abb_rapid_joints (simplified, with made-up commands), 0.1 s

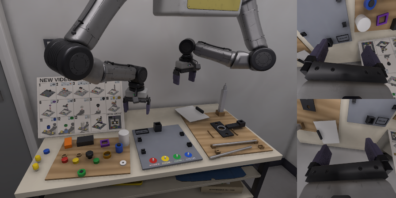R joints -31 11 -44 133 -14 -103 40, 111 -70 288, 0 0 -100, 0 100 0, 94. L joints -16 46 -58 122 9 -75 25, 111 209 188, 0 0 -100, 65 76 0, 94. Torso joints 650. Base. Camera -571 561 584, 78 -47 -41, -52 -86 1
T_ROB_R: MoveAbsJ [-31.2,11.1,-43.9,133.3,-14.2,-102.8,40.0], v10, fine, tool0;
T_ROB_R: g_MoveTo 94.0;
T_ROB_L: MoveAbsJ [-15.7,46.2,-57.7,122.3,8.5,-74.6,25.0], v10, fine, tool0;
T_ROB_L: g_MoveTo 94.0;
Set_torso [650.3];
Set_base [0.0,0.0,0.0];

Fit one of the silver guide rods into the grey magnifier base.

T_ROB_R: MoveAbsJ [-31.2,11.2,-43.9,133.3,-14.2,-102.8,40.0], v150, fine, tool0;
T_ROB_L: MoveAbsJ [-15.6,46.1,-57.7,122.3,8.6,-74.6,25.0], v200, fine, tool0;
Set_base [10.9,28.8,-5.4];
